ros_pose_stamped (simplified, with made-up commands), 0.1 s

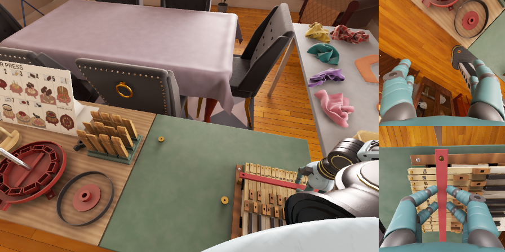R 161 -477 103, 0 0 -100, -79 61 0, 12, tips 19 -14 131, 19 15 131, -19 15 131, -19 -14 131. L 338 407 371, 0 0 -100, 0 -100 0, 112, tips 19 66 131, 19 -66 131, -19 -66 131, -19 66 131. Base. Camera 119 -31 729, 56 -25 -79, -41 -91 0
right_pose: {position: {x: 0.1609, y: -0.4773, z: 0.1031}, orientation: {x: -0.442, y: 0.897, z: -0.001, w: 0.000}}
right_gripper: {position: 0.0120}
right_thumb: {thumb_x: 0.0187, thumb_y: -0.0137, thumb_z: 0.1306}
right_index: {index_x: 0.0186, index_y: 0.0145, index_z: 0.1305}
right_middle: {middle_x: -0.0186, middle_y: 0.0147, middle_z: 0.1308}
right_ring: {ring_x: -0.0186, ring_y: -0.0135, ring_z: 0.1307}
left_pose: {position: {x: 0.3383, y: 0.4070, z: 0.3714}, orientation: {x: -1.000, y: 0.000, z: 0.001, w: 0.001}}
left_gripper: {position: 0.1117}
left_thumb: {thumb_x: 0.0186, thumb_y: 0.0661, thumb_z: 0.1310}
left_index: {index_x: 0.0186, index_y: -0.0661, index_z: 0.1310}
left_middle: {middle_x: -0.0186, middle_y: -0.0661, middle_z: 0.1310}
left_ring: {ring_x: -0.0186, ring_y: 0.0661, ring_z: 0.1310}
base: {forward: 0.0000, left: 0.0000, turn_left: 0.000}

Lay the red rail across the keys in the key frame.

right_pose: {position: {x: 0.1638, y: -0.4773, z: 0.0961}, orientation: {x: -0.446, y: 0.895, z: 0.000, w: 0.000}}
right_gripper: {position: 0.0004}
right_thumb: {thumb_x: 0.0187, thumb_y: -0.0004, thumb_z: 0.1253}
right_index: {index_x: 0.0186, index_y: -0.0066, index_z: 0.1201}
right_middle: {middle_x: -0.0186, middle_y: -0.0074, middle_z: 0.1195}
right_ring: {ring_x: -0.0186, ring_y: 0.0085, ring_z: 0.1194}
left_pose: {position: {x: 0.3384, y: 0.4071, z: 0.3714}, orientation: {x: -1.000, y: 0.000, z: 0.001, w: 0.000}}
base: {forward: 0.0000, left: 0.0001, turn_left: 0.000}
